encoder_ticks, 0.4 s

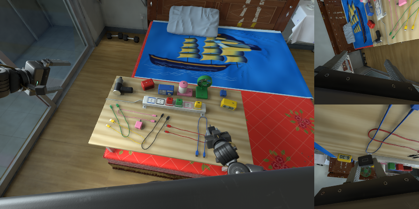R joints 2 43 -67 104 50 -47 22, 416 -331 853, 74 -15 -66, -3 96 -27, 37. L joints 70 71 -79 117 -33 -14 -16, 573 327 1172, 66 -43 -62, -35 55 -76, 110. Torso joints 929. Base. Head -5 57. Camera 120 -7 1612, 55 -5 -84, -9 -100 0
2073,2535,1285,3226,2612,1514,2303,37,2850,2860,1144,3377,1674,1885,1865,110,929,0,0,2048,1988,2694

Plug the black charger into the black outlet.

2198,2471,1210,3248,2676,1370,1859,26,2850,2860,1144,3377,1674,1886,1865,110,929,0,0,2048,1988,2694
